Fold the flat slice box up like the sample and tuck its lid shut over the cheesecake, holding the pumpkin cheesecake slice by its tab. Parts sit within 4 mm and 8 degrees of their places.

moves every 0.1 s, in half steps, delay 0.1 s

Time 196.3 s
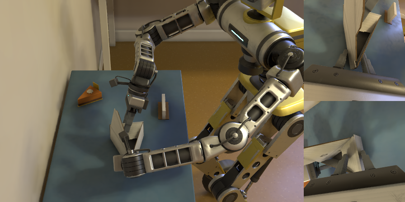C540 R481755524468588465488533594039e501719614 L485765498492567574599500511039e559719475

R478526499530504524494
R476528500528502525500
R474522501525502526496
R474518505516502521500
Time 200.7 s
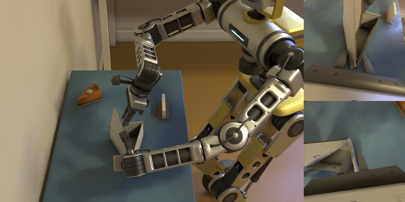C540 R480752529462592494486501599020e500711603 L485765498492567574599500511055e559719476

R499518503 L500500500500500500500
R500518504
L499502498
hold
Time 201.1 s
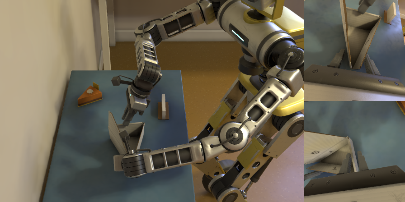C540 R480752529462592494486501599020e500712603 L486765498491567574599500511056e559719476

hold
R500504504
R500486504
R501482502
R500486500
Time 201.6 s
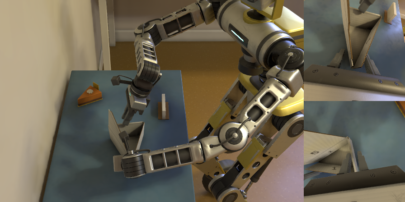C540 R480751529463593495487500599020e500711604 L485765498492567574599500511056e559719476

hold
hold
R467482510499508498500
R431466522498518496500
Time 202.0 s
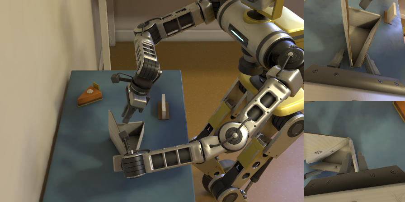C540 R480749529463593495486500599020e499710603 L485765498492567574599500511056e559719476

R410466533498522496500
R405476538501524497500
R408482549501528497500
R414486562499530498500
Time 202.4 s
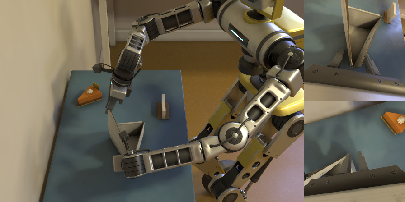C540 R463743535465594500501500600020e497705605 L485765498492567574599500511056e559719476

R423490578499532498500
R433490586499534498500
R445490592500536500500
R454488595500538500500
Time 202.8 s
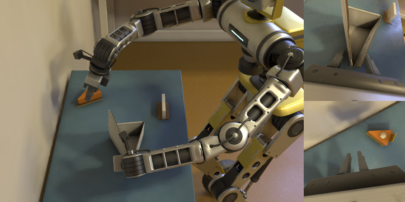C540 R447740551468594508524501597020e496701611 L485765498492567574599500511056e559719476

R470484596503538501500
R487480595503538501500
R516482591501536502500
R542490584501534502500e501486581
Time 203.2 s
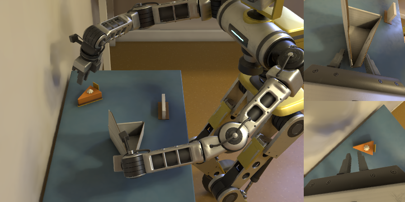C540 R440737571471594517550500586020e494700621 L485765498492567574599500511056e559719476

R545516563503526501500e505486570
R536540541503518501500
R521552519502510499500
R508544508
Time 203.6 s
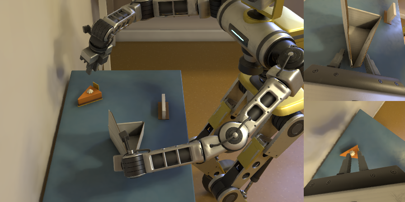C540 R448740585473593523566501575020e496700636 L485765498492567574599500511056e559719476

R502524499
hold
hold
R500500500
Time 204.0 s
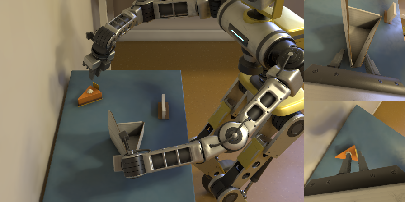C540 R449746586474593524568500574020e496702636 L485765498492567574599500511056e559719476

R500504500500500500496
R501524502
R503544501
R503548503
R503538501
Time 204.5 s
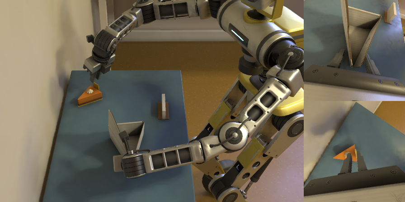C540 R449750586474593524568500574016e497704637 L485765498492567574599500511056e559719476

R501528502
R500522500
R500514500
hold
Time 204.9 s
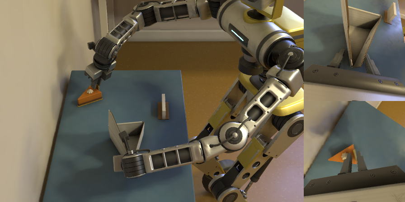C540 R449757586474593524568500574016e498707637 L485765498492567574599500511056e559719476

hold
R500500500500500500484
hold
hold
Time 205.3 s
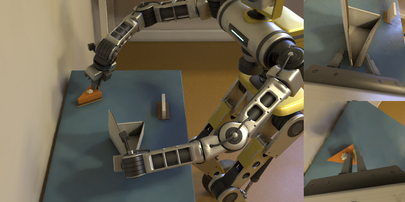C540 R449758586474593524568500574001e498707637 L485765498492567574599500511056e559719476

hold
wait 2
R507458495500498500500
R519422487500496500500
R542416471500490500500
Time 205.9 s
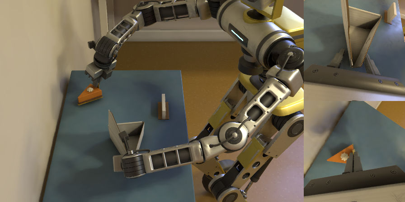C540 R450752586474593524567500574001e497706637 L485765498492567574599500511056e559719476

R564440457499484498500e491462495
R578464444499478498500e489448490
R582480438499474498500e489450481
R582490429498472496500e491458469
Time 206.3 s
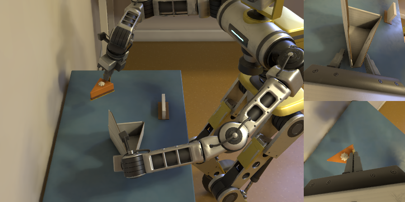C540 R464741576471594520557500582001e495698636 L485765498492567574599500511056e559719476

R577490422498470496500e492466451
R570488417499466498500e494478441
R564488413497464499500e497490438
R557488411497462499500
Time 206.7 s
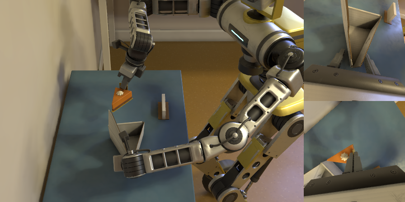C540 R480739559469594512536500593001e494691626 L485765498492567574599500511056e559719476

R549486408500462500500
R538486402499462503500
R525488399499464503500
R505488397499466503500
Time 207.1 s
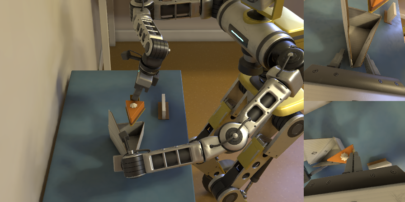C540 R489736539466594503509500600001e494689611 L485765498492567574599500511056e559719476

R486492399499468503500
R471508423499478503500
R464526453499488503500
R469536479499494503500
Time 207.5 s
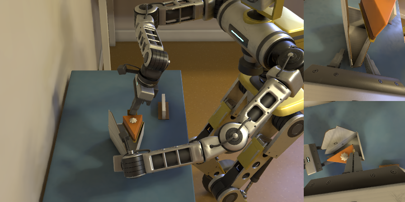C540 R486736521465594497490500599001e498688596 L485765498492567574599500511056e559719476

R482536495
R494524501
hold
R498500501
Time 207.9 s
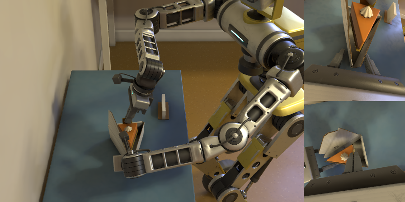C540 R483743519464593496488500599001e499691594 L485765498492567574599500511056e559719476

hold
R500504500
R500526500
R500550500
R500558500
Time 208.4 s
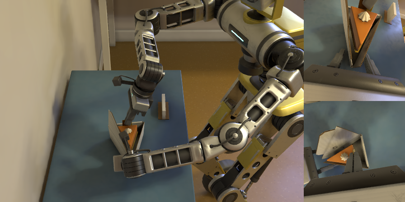C540 R483746519464593496488500599001e499692594 L485765498492567574599500511056e559719476

R500550500
R500536500
R501524502
R502514499
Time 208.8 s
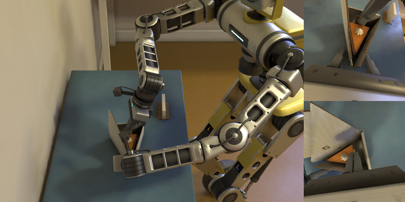C540 R483756519464593496488500599001e500698594 L485765498492567574599500511056e559719476

R500506500500500500516
R500502500
hold
hold
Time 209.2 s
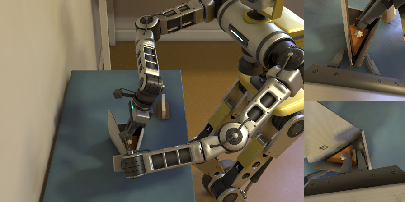C540 R483757519464593496488500599017e500699594 L485765498492567574599500511056e559719476

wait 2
R504458500500500500503
R512418501499502498512
R526406508496506495500
R536426517491510491500
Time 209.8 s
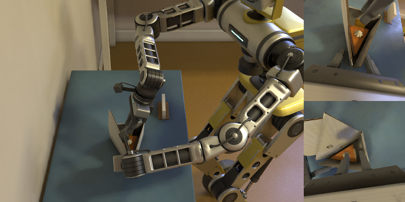C540 R484749519465593495488500599029e499695594 L485765498492567574599500511056e559719476

R528456525485514485500
R515484528479520481500
R507500530477522477500
R504502529479522477497
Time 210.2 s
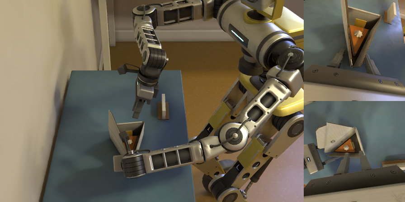C540 R490738524473596488499512599029e496692602 L485765498492567574599500511056e559719476

R506502528481522476497
R504502529482522475500
R504502529482522475500
R504502529482522475500
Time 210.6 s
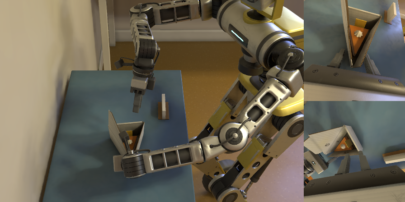C540 R491739530487596477518525595026e494697614 L485765498492567574599500511056e559719476

R504502529482522475500
R504502529483522472500
R504502529485522472500
R506502528485520472497
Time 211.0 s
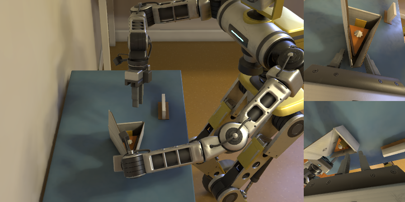C540 R492739537502593464541532585026e495704628 L485765498492567574599500511056e559719476

R504502529485520472497
R504502529487520471500
R504500529489520470500
R504500529489520470500
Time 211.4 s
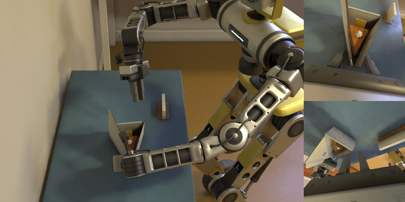C540 R493739543515587454560529574023e498708639 L485765498492567574599500511056e559719476

R504502529489520470500
R502500525488518468500
R489488505488518468500 L499494498
R471472480489518470500 L500490496500498500494
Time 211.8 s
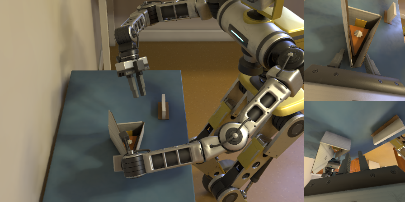C540 R493739548526579445574521564023e501711646 L485765498492567574599500511056e559719476

R457458451491518474500 L500492496
R446448432491516480500
R442444423491514484500 L500500500500500500494
R444448422493512488500
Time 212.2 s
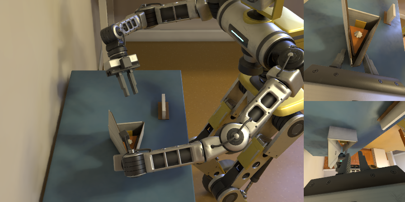C540 R483730538533568434585509552023e497710633 L485763497491567574599500512044e560719475

R452458427493510490500 L500500500500500500494
R462468434494510492500
R474482446498508495500 L500504500500500500494
R486494458498504496500 L500508500
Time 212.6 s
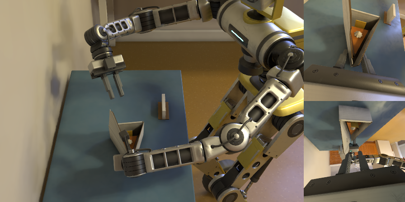C540 R475722525533563430589504546023e496706621 L485763497491567574599500512039e560719475

R494500476 L500508500500500500494
hold
hold
hold
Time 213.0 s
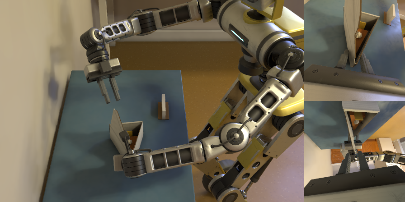C540 R473721519533562429590503544023e496704615 L485763497491566575599501512034e560719475

hold
R506516480500500500497
R514530463498498501500
R518536457
R515530465
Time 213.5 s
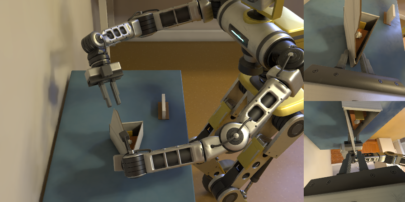C540 R474724515533561428589504545020e496706612 L485763497491566575599501512034e560719475

R508518479
hold
R500502500
R500502500501500502480
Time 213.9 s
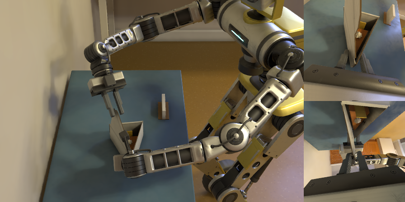C540 R476728510533561428589504545020e497707609 L485763497491566575599501512034e560719475

hold
hold
hold
hold
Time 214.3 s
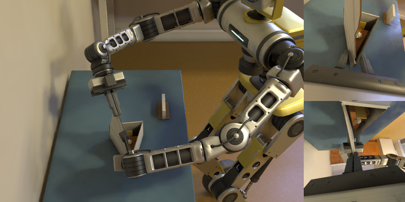C540 R476728510533562428589505545001e497707609 L485763497491566575599501512034e560719475

hold
R503500503494492511500
R509500505489486525500
R512500508487484530500
R512502508485484531500
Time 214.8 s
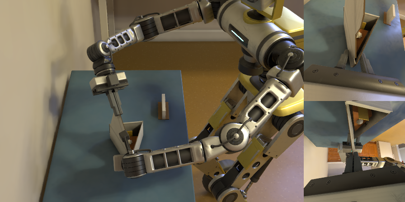C540 R478728511530562427585517550001e497708611 L485763497491566575599501512034e560719475

R510502507485484531500
R510502507487484530500
R510502507488484532500
R512504508488484532500
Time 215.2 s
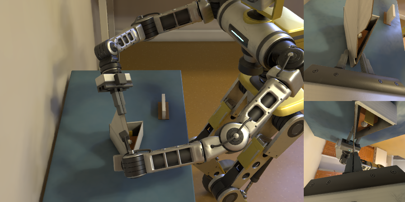C540 R480729512525561425572540556001e497711616 L485763497491566575599501512034e560719475

R510504509488484532500
R510504507490484531500
R510504507490484531500
R510506507489484533500
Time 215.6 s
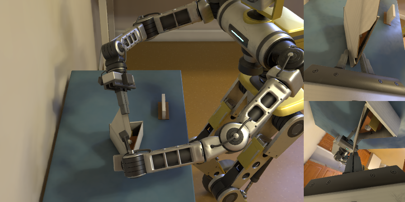C540 R483730514519559422551562559001e498714622 L485763497491566575599501512034e560719475

R510506507489484533500
R510506507490484533500
R510506507490484533500
R508508508490484533500
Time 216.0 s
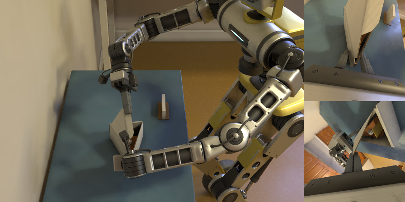C540 R485731515515557419530575559001e499716626 L485763497491566575599501512034e560719475

R508508508490486533500
R507508506492486532500
R507508506492486532500
R507508506491486534500
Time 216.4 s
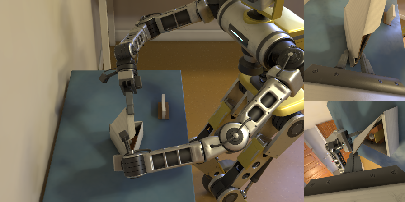C540 R487733516510555417505583556001e500718629 L485763497491566575599501512034e559719475

R507510506491486534500
R505508507493486534500
R505510507493486534500
R507510506493488534500
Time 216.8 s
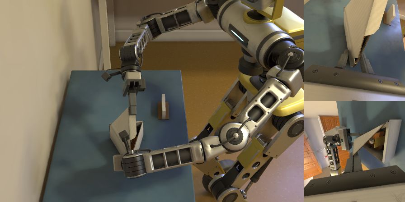C540 R488735518506552415478584550001e501720633 L485763497491566575599500512034e559719475

R507510506493488534500
R504510505493488534500
R504510505494488536500
R504510505494488536500
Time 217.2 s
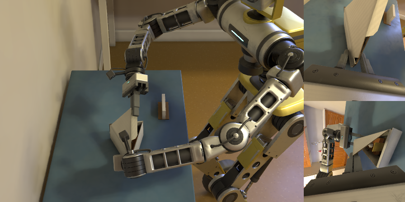C540 R490737519500548412450576541001e503722637 L485763497491566575599500512034e559719475

R504510505494488536500
R504510505493488534500
R502510505494490536500
R502512505494490536500
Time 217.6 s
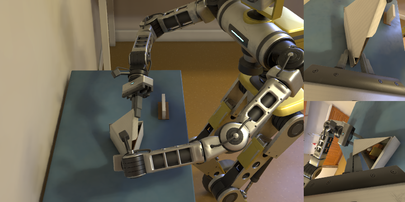C540 R491739520497544410431564534001e504723639 L485763497491566575599500512034e559719475

R502510504494490536500
R502510504496490535500
R502510504496490535500e502496510
R502510504496490537500
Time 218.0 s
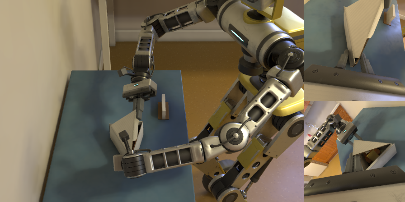C540 R491741520493539408414545526001e506724642 L485763497491566575599500512034e559719475

R501510502496490537500
R501510502496490535500
R499510503496492535500
R499508503497492534510
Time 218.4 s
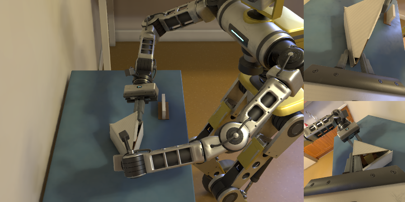C540 R492744521490534407404521518001e507724644 L485763497491566575599500512034e559719475

R498504501499494522509
R502502504
R503496523
R506488543499500498506
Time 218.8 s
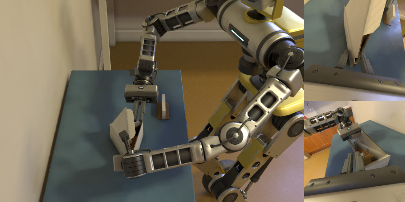C540 R492744522489532406401508515010e507725645 L485763497491566575599500512034e559719475

R505482557
R506480554
R504488533
R501496513
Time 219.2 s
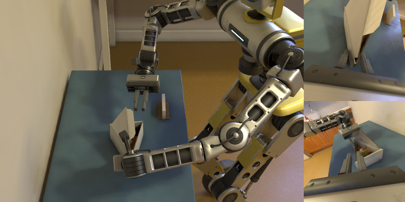C540 R493740533489531406402509515016e509720655 L485763497491566575599500512034e559719475

hold
hold
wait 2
R493494499515498494511e476462491
R485486500527494488521
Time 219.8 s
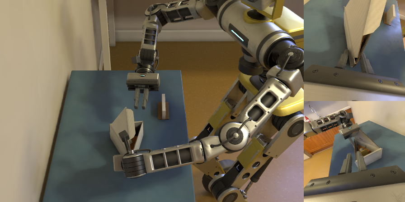C540 R493740534489531406401509515016e510719657 L485763497491566575599500512034e559719475

R481480502532492484500
R484484503532492484508
R485484500532492484500
R485482500532492484508
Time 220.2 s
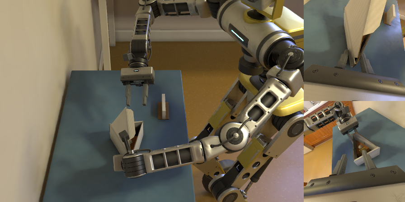C540 R490737534497551414402516513045e502706652 L485763497491566575599500512034e559719475

R484480498532492484500
R483480497532492484506
R482480495531492482500
R482478493532492484500
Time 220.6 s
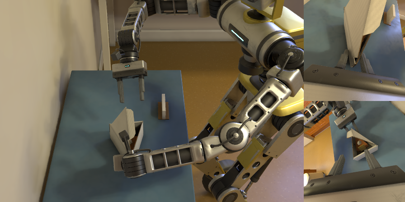C540 R486733534509569429404525512059e497699643 L485763497491566575599500512034e559719475

R481478487532492484500
R480478480532490484500
R481484471532492484500
R487494460528492485500
